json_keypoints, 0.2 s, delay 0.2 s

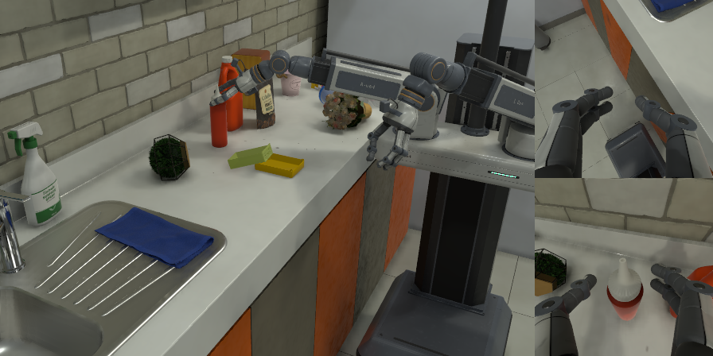R 289 -781 171, 30 -80 -52, -94 -35 0, 76, tips 0 -47 145, 12 45 147, -12 46 147. L 558 -143 197, 45 -28 -85, -53 -85 -1, 31, tips 0 25 146, 12 -23 147, -12 -23 147. Camera 1762 197 766, -79 -42 -45, -47 88 0
{"right": {"points": [252.6, -685.4, 233.4, 333.5, -764.1, 170.6, 244.2, -797.9, 170.6], "thumb": [0.0, -47.2, 145.1], "index": [11.5, 45.2, 146.6], "middle": [-11.5, 45.6, 146.7]}, "left": {"points": [503.8, -109.8, 298.7, 544.2, -164.2, 196.5, 571.1, -121.4, 196.8], "thumb": [0.0, 24.5, 145.7], "index": [11.5, -23.0, 146.9], "middle": [-11.5, -23.3, 146.5]}}

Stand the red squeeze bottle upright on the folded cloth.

{"right": {"points": [252.8, -685.7, 190.9, 333.0, -764.5, 127.9, 245.0, -797.8, 127.9], "thumb": [0.0, -46.7, 145.4], "index": [11.5, 45.4, 146.6], "middle": [-11.5, 44.9, 146.7]}, "left": {"points": [503.7, -109.8, 298.7, 544.3, -164.1, 196.5, 570.9, -121.6, 196.8], "thumb": [0.0, 24.6, 145.6], "index": [11.5, -23.5, 147.0], "middle": [-11.5, -23.6, 146.6]}}
